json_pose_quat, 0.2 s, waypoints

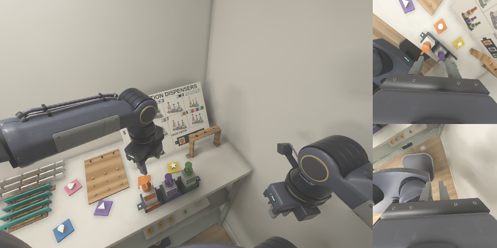R 169 -270 240, 0 0 -100, 0 -100 0, 20. L 372 44 237, 2 2 -100, 80 -60 0, 56. Base. Camera 52 -14 697, 71 -13 -69, -17 -98 0
{"right": {"position": [0.169, -0.270, 0.240], "rotation": [0.000, 1.000, -0.002, -0.001], "gripper": 0.020}, "left": {"position": [0.372, 0.044, 0.237], "rotation": [0.005, -0.896, -0.445, -0.014], "gripper": 0.056}, "base": [0.000, 0.000, 0.000]}

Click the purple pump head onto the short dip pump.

{"right": {"rotation": [0.001, 1.000, -0.002, -0.001]}, "left": {"position": [0.370, 0.054, 0.247], "rotation": [0.002, -0.896, -0.445, -0.003], "gripper": 0.070}}
